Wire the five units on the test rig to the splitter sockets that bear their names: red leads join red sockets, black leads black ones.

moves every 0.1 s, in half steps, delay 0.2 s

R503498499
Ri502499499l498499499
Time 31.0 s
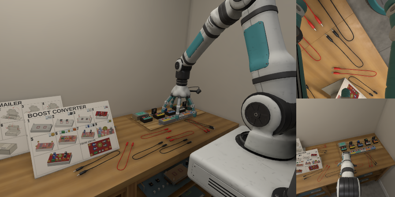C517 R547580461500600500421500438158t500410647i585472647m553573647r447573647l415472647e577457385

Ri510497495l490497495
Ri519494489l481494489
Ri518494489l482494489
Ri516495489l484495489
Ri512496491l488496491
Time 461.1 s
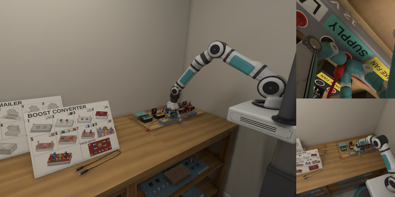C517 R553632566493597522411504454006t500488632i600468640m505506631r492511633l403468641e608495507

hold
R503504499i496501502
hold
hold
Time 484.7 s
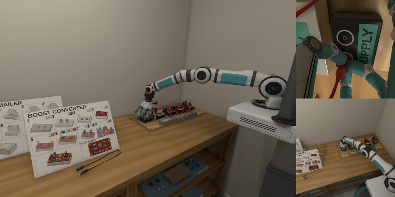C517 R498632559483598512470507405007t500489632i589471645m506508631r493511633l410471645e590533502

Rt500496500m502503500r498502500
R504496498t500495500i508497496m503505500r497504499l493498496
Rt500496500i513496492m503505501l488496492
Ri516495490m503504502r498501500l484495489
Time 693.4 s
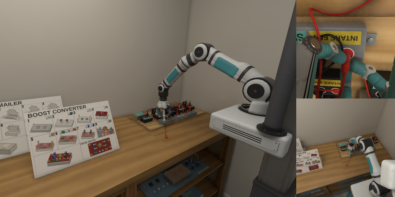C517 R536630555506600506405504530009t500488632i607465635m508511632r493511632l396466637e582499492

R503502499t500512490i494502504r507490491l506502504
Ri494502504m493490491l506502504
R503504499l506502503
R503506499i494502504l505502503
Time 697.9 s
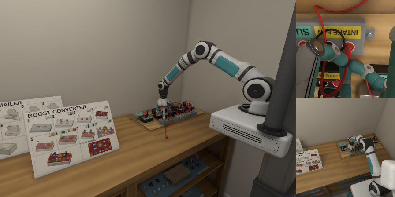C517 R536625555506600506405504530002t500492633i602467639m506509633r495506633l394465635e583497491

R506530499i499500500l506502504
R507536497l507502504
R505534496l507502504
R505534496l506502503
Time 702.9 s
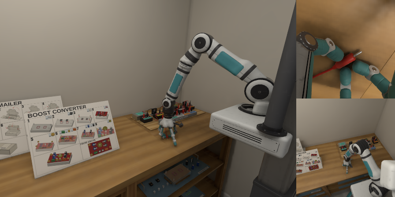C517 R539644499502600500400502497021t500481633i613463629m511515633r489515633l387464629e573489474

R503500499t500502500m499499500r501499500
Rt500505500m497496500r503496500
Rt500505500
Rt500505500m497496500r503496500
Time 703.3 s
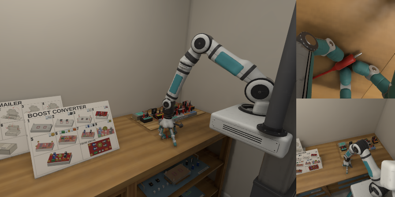C517 R539644499502600500400502497020t500482633i613463629m511514633r489515633l387464629e573489474

Rt500505500m497496500r503496500
Rt500501499m499500499r500500499
Rt500502497i496501503m499499498r501499498l504501503
Rt500502497i494502505l506502505
Ri494502505l506502505
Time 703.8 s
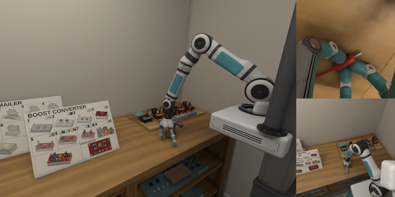C517 R539644499502600500400502497011t500487634i613463629m508511633r492511633l387464629e573489474

Rt500501499l505501504
Ri496501503l505501504
hold
R503494499t500502499i496501503m500499500r500499500l505502504
R503488499
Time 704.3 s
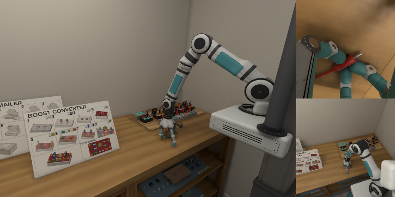C517 R539644499502600500400502497012t500486632i607465634m508511632r492511632l393465634e573489474

R502470501
R504448505502496501500i497501502
R508420520502488501500
R512404535503480499500
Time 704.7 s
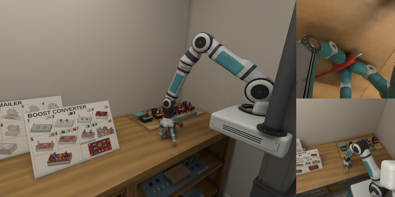C517 R539642499502600500400502497012t500487632i604466636m508511632r492512632l397467637e574487473

R516398554504470498500
R517402567504460498500
R520416581505454496500
R525438592506448495500
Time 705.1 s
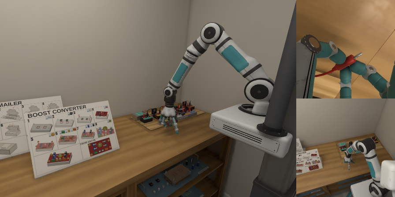C517 R541623506502600503402502482012t500487632i602467638m508511632r492512632l398467638e584475469

R527470603507442493500
R528498611507438493500
R527524606506440492500
R525544595506446492500
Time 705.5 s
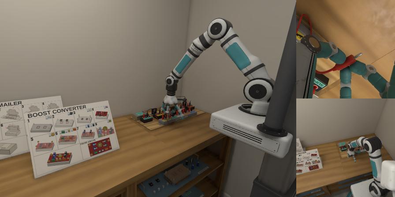C517 R545610526503600508416507447012t500487632i602467638m508511632r492512632l398467638e592472472

R518568563506462495500
R511584534504478498500
R505574513
R503554502
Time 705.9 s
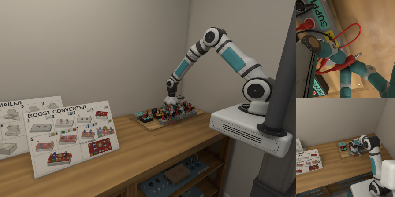C517 R550619545505599512442513420012t500487632i602467638m508511632r492512632l398467638e591481484

R502538497
R502530497
R501522498
R501518498
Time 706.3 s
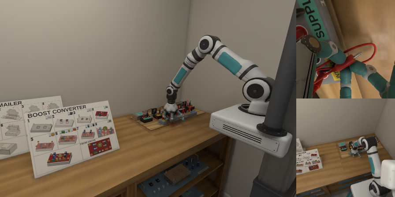C517 R550632547505599513445513418012t500487632i602467638m508511633r492512632l398467638e587490489

R503516495
R504518493
R507522493
R507526493
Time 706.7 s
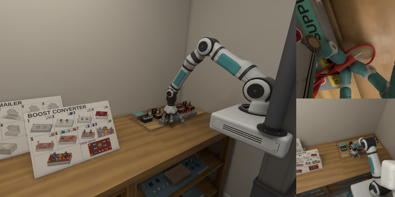C517 R550635547504599514445513418011t500487632i602467638m508511633r492510631l398467638e586492490

R511522491
R512510489
R511482491
R506440492
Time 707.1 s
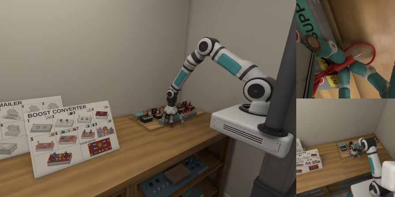C517 R550636546502599514445512418011t500486633i602467638m508511632r492509629l398467638e586492490

R501410496502504497500
R489396505501510498500
R464406524502526501500
R439426543503542502500
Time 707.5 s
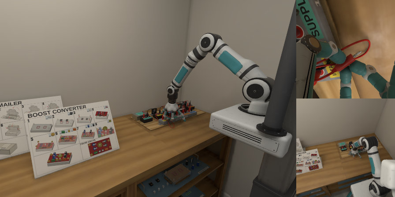C517 R551626545505599514444514418012t500487632i602467638m508511633r492511632l398467638e589485486

R419452559505556503500
R410474562505564503500
R420510554504556505500
R440542542505544503500
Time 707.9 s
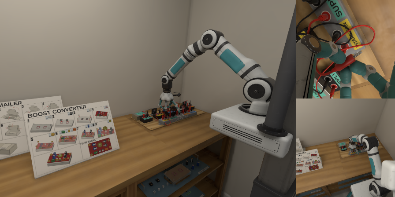C517 R539610553507599515423515438012t500487632i602467638m508511632r492511632l398467638e587485484

R468574526505526503500
R488592511
R502580501
R503554499
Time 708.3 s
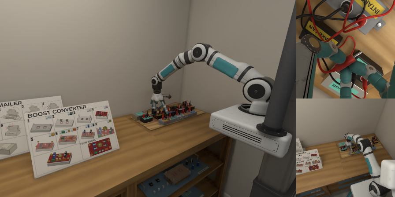C517 R525618562510598514407515467012t500487632i602467638m508511632r492511632l398467638e578502490

R504534498
R505526496
R506512492
R507502486
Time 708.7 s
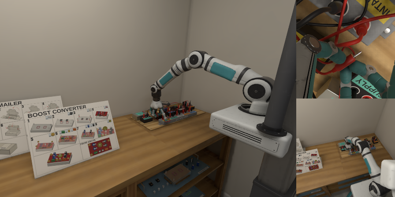C517 R525632562510598515407514467012t500487632i602467638m508511633r492511632l398467638e576510493

R508492481
R510488482
R510490482
R508490484
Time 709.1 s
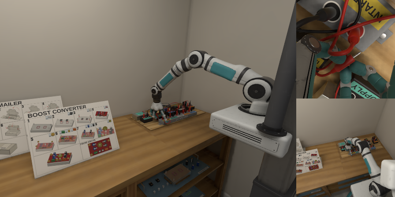C517 R526633560509598515407514467012t500487632i602467638m507512633r492511632l398467638e576509492

R506482492
R504476498
R503466499
R503454499500502500500
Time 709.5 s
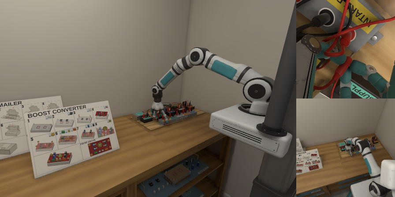C517 R527631557510598515407514467012t500487632i602467638m508512633r492511632l398467638e576505490

R502430501500504500500
R502410508502508501500
R503414528504526505500
R504436551506546509500
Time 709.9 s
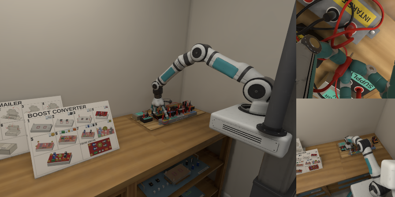C517 R527621557510598515406514468012t500487632i602467638m509512633r492511632l398467638e578499488

R502466576510566514500
R500490589513578516500
R502514586512574515500
R502530569510560514500
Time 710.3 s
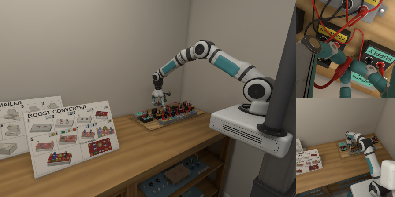C517 R526607568508598517400508500012t500487632i602467638m509512633r492511632l398467638e581497490

R502546543508540510500
R504552519504520505500
R503554507
R502550501
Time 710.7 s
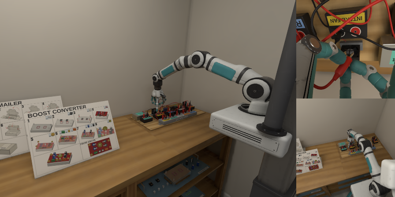C517 R526614583507598520410498544012t500487632i602467638m509512633r492511632l398467638e580511497

R501538498
R504524498
R503508499
R503502499
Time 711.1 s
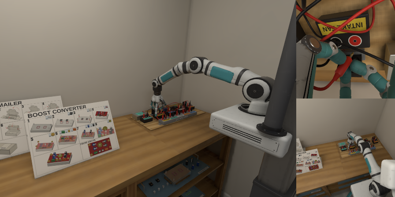C517 R526625584507598520411497546012t500487632i602467638m509512633r492511632l398467638e579519499

hold
hold
R504504498
R505510496
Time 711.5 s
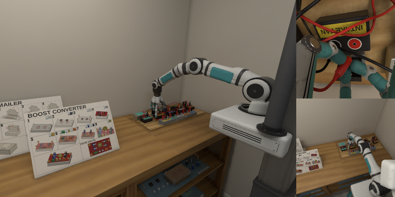C517 R526626584507598520411497546012t500487632i602467638m509512633r492511632l398467638e579520499

R506512495
R506512495
R505512496
R502512497
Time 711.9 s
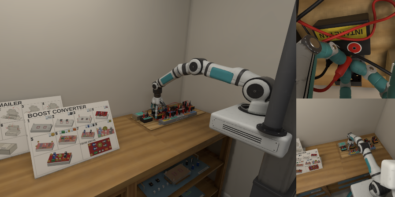C517 R527628583507598520411497546011t500487632i602467638m509512633r492511632l398467638e579521499

R501506498
R501502498
R499500497
R499500494
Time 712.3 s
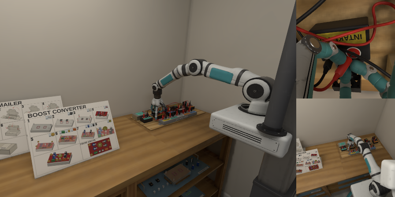C517 R526631583507598520411497546011t500487632i602467638m509511633r491511632l398467638e579522499

R497500493499500502500
R497498493497500505500
R496500495496500507500m499499499r501499499
R496500495494500505500
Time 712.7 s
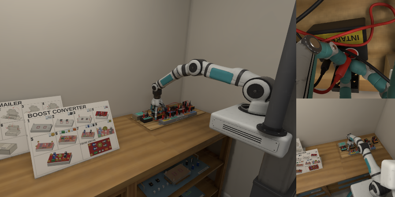C517 R526631582506598519411497546011t500488632i602467638m508511632r491511632l398467638e578522499

R497500493494500505500
R499500494
R501500498498500503500
hold
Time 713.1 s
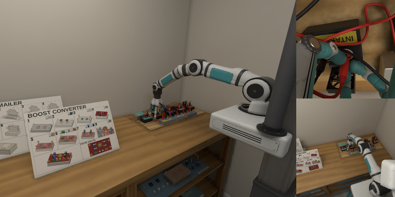C517 R524631581503599516411495546010t500488632i602467638m508510632r492511632l398467638e579522500

hold
hold
R504500498t500504498m498497498r503497498
R506500499t500508494i499501501m495494495r505493495l502500501
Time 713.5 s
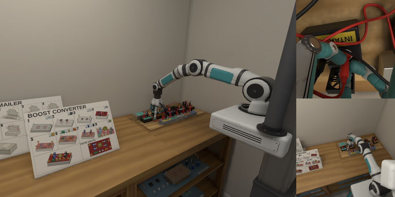C517 R524631581502599515411495546010t500488632i602467638m508510632r492511632l398467638e579522500

R506502499t500512491i496501503m493491492r507490492l505501503
R504504498i495502503l507502504
R503506499i494502504l507502504
R501508498i493502504l507502504
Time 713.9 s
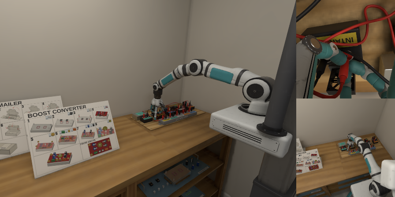C517 R525632580502599515411495546007t500488631i600468639m507509631r493510631l401468639e580522500

R501508498i494502503l506502503
R502508501i494502503
R502504501
R503504499
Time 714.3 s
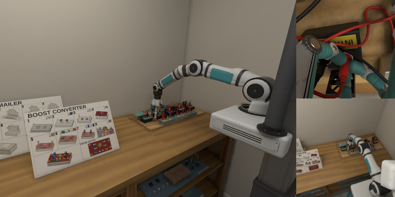C517 R525633580502599515411495546007t500488631i592470643m507509631r493510631l408470644e579523500

hold
Rl501501501
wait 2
R503502499t500509494i499500501m495494496r505493495l501500501
R503500499t500508495i499500500m496495496r504494496l501500500
